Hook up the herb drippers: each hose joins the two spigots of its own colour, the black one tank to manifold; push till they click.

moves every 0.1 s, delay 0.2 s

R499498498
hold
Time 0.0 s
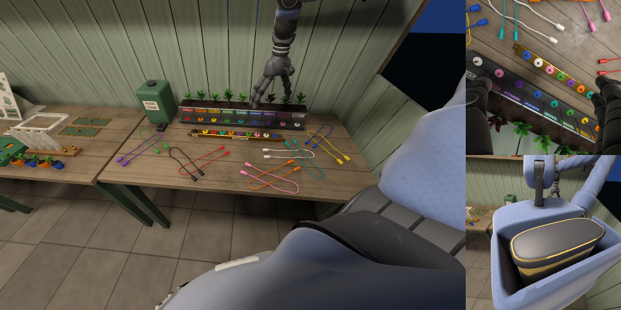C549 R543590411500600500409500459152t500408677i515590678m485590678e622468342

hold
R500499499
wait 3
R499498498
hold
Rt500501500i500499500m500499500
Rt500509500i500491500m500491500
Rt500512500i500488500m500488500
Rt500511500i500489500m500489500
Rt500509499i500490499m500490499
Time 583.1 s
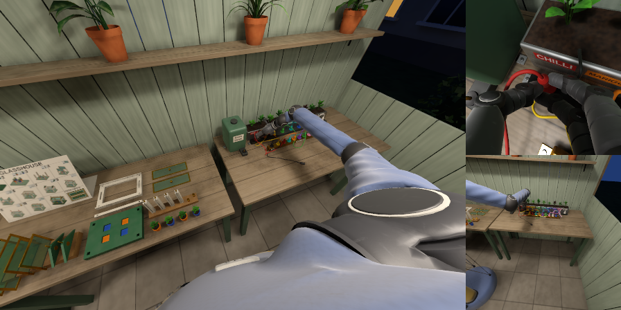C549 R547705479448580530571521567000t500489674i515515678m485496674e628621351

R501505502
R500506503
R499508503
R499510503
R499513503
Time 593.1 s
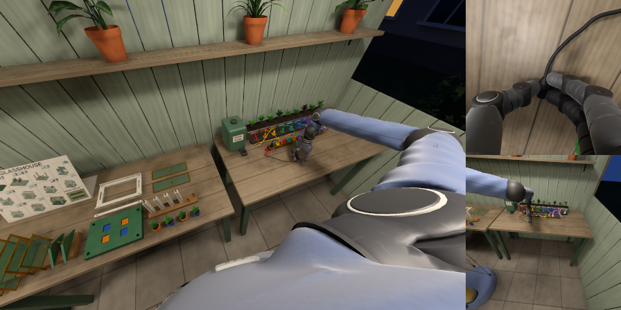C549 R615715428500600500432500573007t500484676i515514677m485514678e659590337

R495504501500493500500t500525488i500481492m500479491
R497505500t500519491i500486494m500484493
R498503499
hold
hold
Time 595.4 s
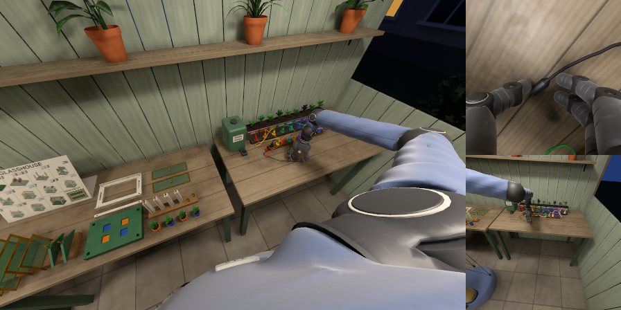C549 R613716430500600500417500556036t500470677i515529678m485528678e657592338

R499474498
R500474499e502489502
R500477499
R499483499
R499490498
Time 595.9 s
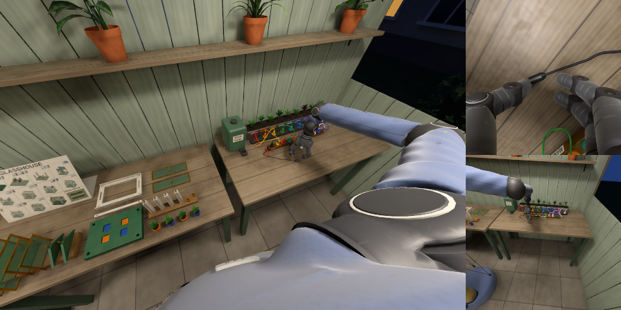C549 R613705430500600500417500556036t500470677i515529678m485528678e659586338

R500494499
hold
R499498499
Rt500504500i500496500m500495500
Rt500505500i500495500
Rt500501500i500499500m500499500
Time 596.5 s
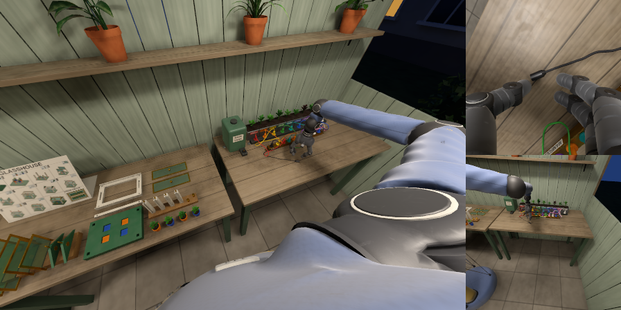C549 R613703430500600500417500556036t500470677i515529678m485528678e660585337

Rt500507498i500494498m500494498
Rt500501500i500499500m500499500
Rt500507498i500494499m500494498
Rt500512496i500491497m500490497
Rt500498501i500501501m500501501
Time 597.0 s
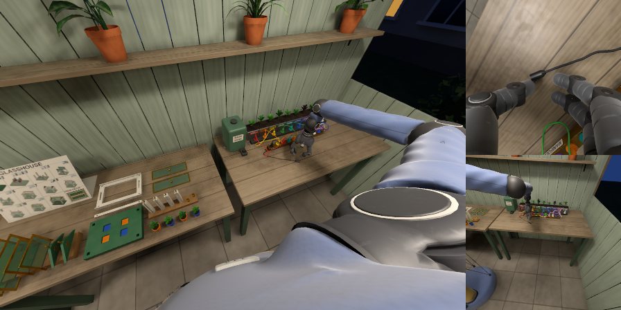C549 R613703430500600500417500556024t500476676i515523677m485522678e660585337

hold
Rt500489503i500508502m500510502
R501501497t500492501i500507501m500508501
R503504495500499500500i500505500m500506500
R503503496500494500500m500503500
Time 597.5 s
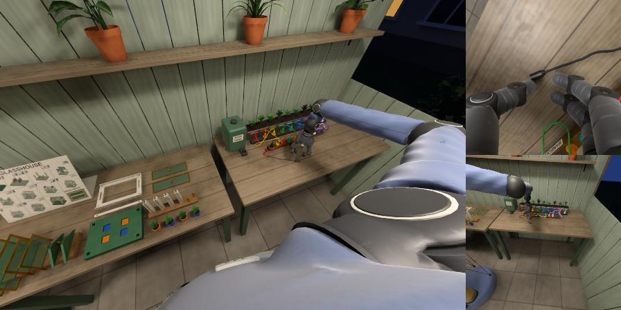C549 R613703430500600500417500556027t500474676i515524678m485524678e660585337

R502500497500487500500
R500499498500475500500
R500499498500463500500
R500499498500456500500
R500498498500455501500
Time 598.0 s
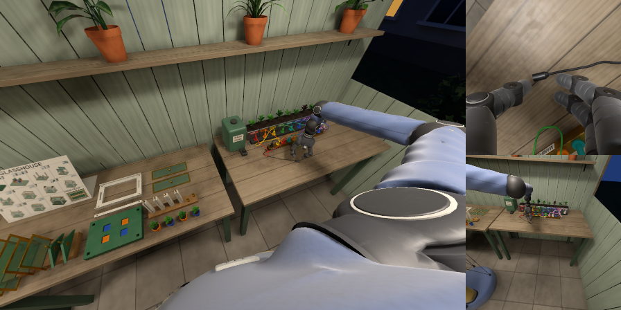C549 R614705429500600500405500530035t500471677i515528678m485528678e660584337

R500498498500454501500
R500499498500454500500
R499499498500454500500
R499499499500454500500
R500499499500454500500
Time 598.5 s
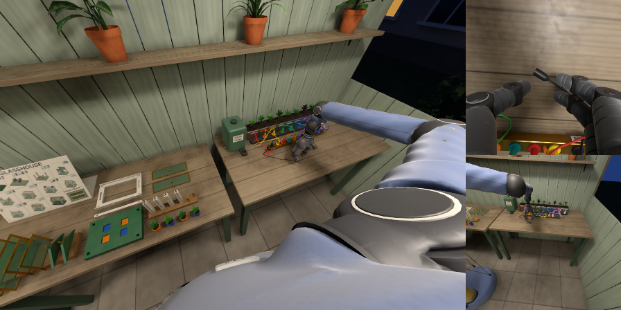C549 R615705429500600500416500446035t500471677i515528678m485528678e661583337

R500499498500455500500
R500499498500464500500
R500499498500476500500
R501500497500488500500
R502502496
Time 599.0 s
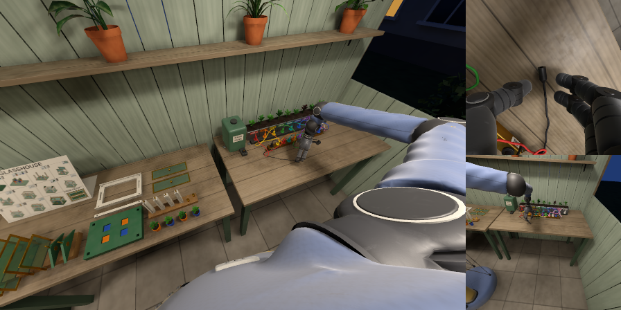C549 R615705428500600500478500402035t500471677i515528678m485528678e661582338

hold
hold
hold
R499502499
R499507500
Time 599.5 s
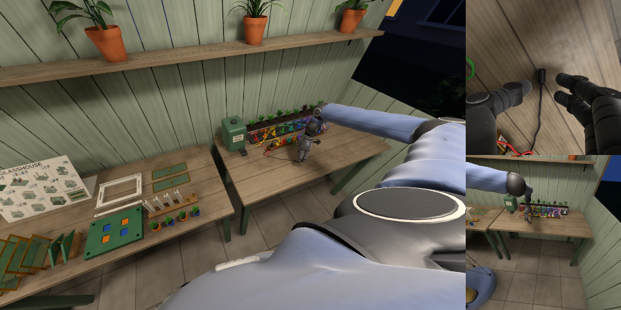C549 R616707428500600500484500401035t500471677i515528678m485528678e661582337

R499513501500499500500
R499517501500498500500
R500518500e493508506
R500515499501499500500e495507504
R499510499e496507502
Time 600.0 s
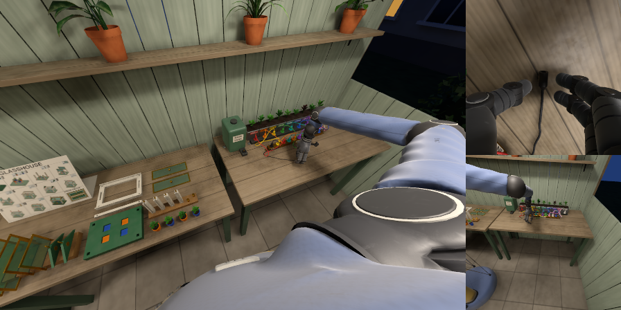C549 R616715429500600499486499401035t500471677i515528678m485528678e658585339

R499505498
R499501498
hold
hold
Rt500505500i500495500m500495500
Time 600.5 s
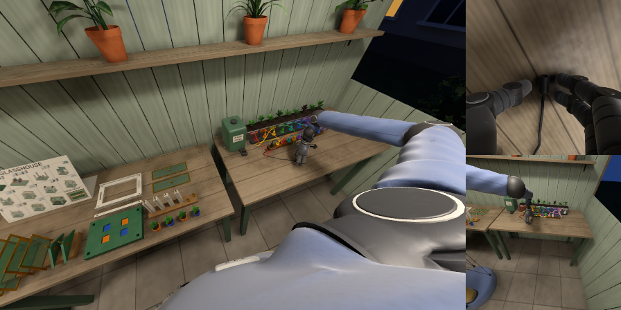C549 R615718429500600500487500401035t500470677i515528678m485528678e658586339

hold
Ri500495500
Rt500505500i500495500m500495500
Rt500505500i500495500m500495500
Rt500505500i500495500
R500501497499500500500t500505500i500495500m500495500
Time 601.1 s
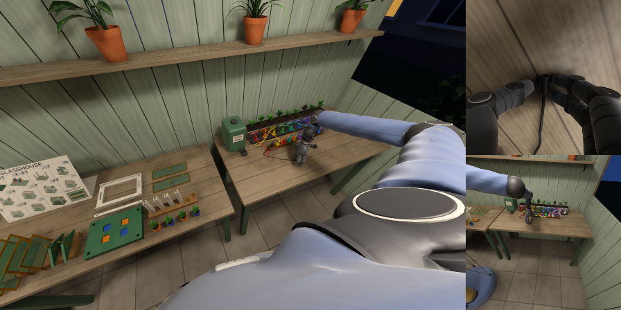C549 R615718429500600501487501401025t500475677i515522678m485522678e658586339

Rt500505500i500495500m500495500
Rt500506500i500495500m500495500
Rt500506500i500495500m500495500
Rt500506500i500500499m500495500
Rt500502499i500499500m500499500
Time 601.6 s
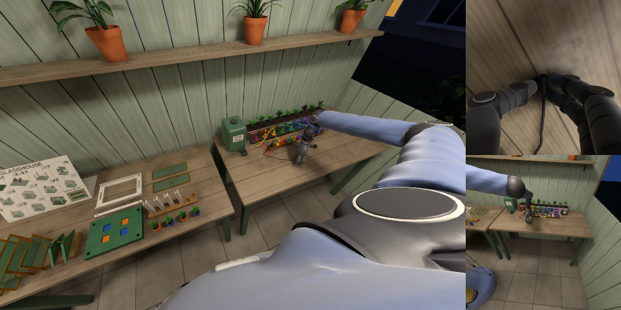C549 R616718429500600501487501401013t500480677i515515678m485515678e658586339

Rt500512495i500491497m500493497
Rt500522489i500482493m500485493
Rt500529485i500477489m500479489
Rm500479490
Ri500479490
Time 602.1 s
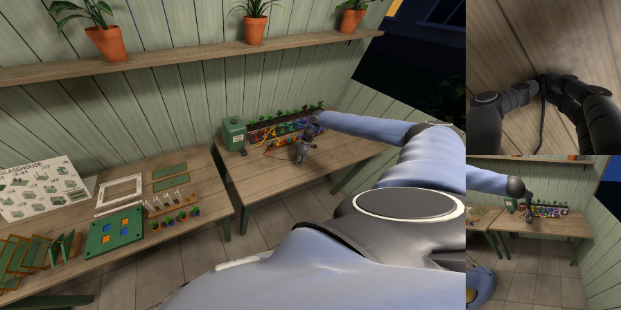C549 R616718429500600501487501401008t500483676i515513678m485513678e658586339

hold
R500500498
hold
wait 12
R497495493
R493491486500501500500
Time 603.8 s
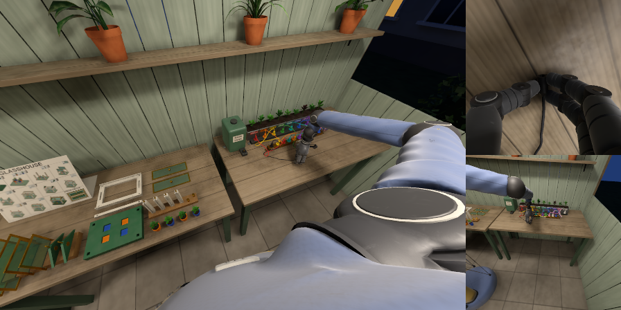C549 R616718429500600500487500401007t500483675i515513678m485513677e658586340

R484490475500504500500t500524488i500481491m500481491
R475491466500509500500t500519492i500485494m500486494
R470493461500519500500t500520491i500484493m500485493
R466496459500527500500t500523489i500482492m500483492
R462498461500531500500t500526488i500480491m500480491
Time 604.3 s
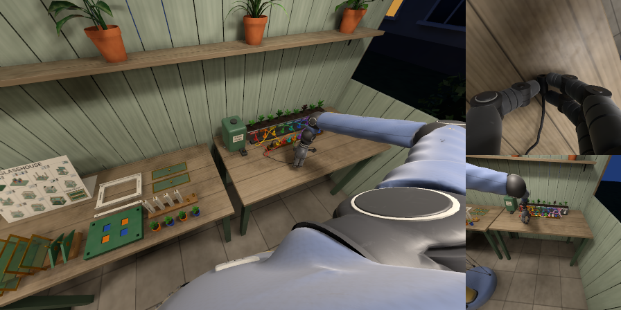C549 R605715415500600500471500404008t500483676i515513678m485513678e663582335

R459499465500533501500t500527486i500479490
R456499468499533501500
R454498472499533500500t500526487m500479490
R451498477500533500500
R449499480500533500500e482522514
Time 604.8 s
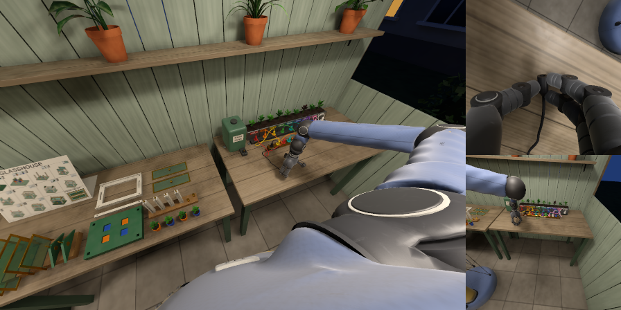C549 R583714396500600500421500439007t500484676i515513678m485513678e661587335

R448499486499533500500
R446499492500533500500
R446500498500533500500
R447499504500533500500
R449500508500530500500
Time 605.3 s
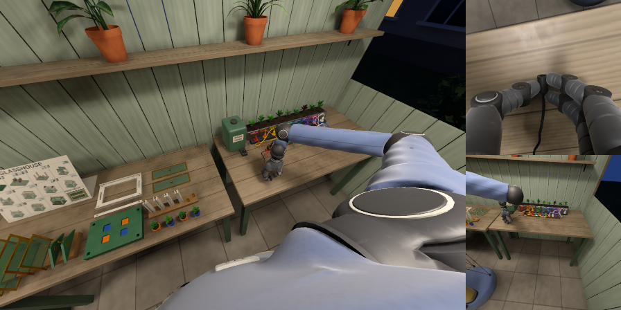C549 R554715390500600500400500498007t500484676i515513678m485513678e648602344

R451502508500525500500e463519524
R459503509500517500500e466504527
R467503509500509500500e473494525
R477504507501504500500e481493518
R486504504e488496511
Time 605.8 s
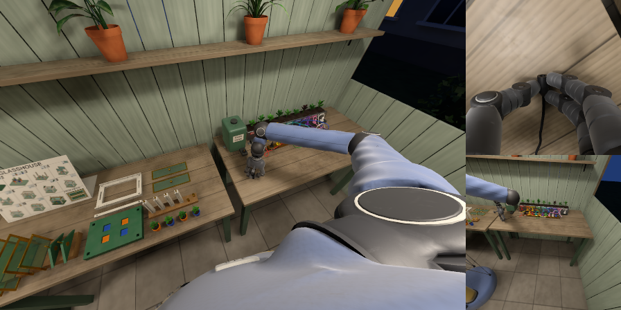C549 R531716395500600499407500537007t500484676i515513678m485513678e628609358

R493502501t500525488i500480491m500481491e495499504
Rt500520491i500484493m500485493
Rt500518492i500485494m500486494
Rt500521490i500483492m500483492
Rt500522489i500482492
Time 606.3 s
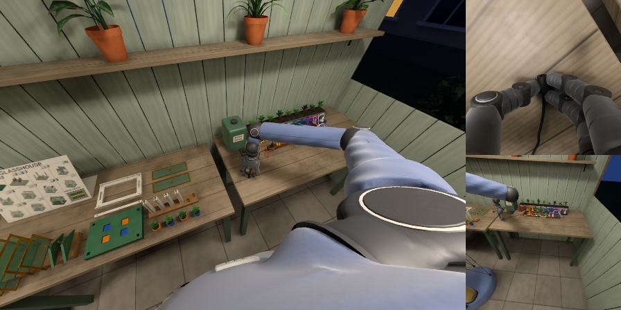C549 R527718397500600500408500538007t500483676i515513678m485513678e625608361

Rt500516493i500489495m500489495e501497501
Rt500501498i500503498m500503498
Rt500489501i500513500m500513500
Rt500486501i500515500m500514500
R500498499t500485502i500514501m500513501
Rt500490501i500511501m500509501
